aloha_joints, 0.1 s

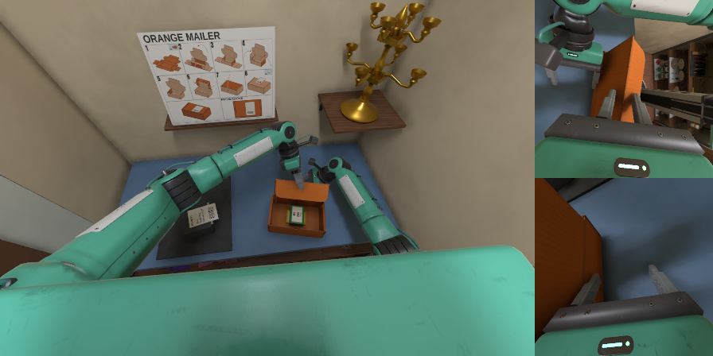R joints 20 18 -16 66 64 -79 -78, 590 -198 907, 2 66 -75, 98 -16 -11, 90. L joints 55 -4 -70 59 84 -88 -41, 521 -166 1069, -46 -33 -82, -89 20 42, 31. Torso joints 923. Base. Head -5 56. Camera 125 -7 1702, 56 -5 -83, -8 -100 0
[0.962, -0.067, -1.216, 1.035, 1.459, -1.535, -0.717, 0.28, 0.352, 0.319, -0.285, 1.160, 1.116, -1.370, -1.369, 0.82, 0.923, 0.000, 0.000, 0.000, -0.083, 0.971]

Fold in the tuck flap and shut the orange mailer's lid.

[0.931, 0.020, -1.276, 1.240, 1.355, -1.412, -0.649, 0.27, 0.354, 0.317, -0.286, 1.155, 1.116, -1.369, -1.372, 0.82, 0.924, 0.000, 0.000, 0.000, -0.084, 0.971]
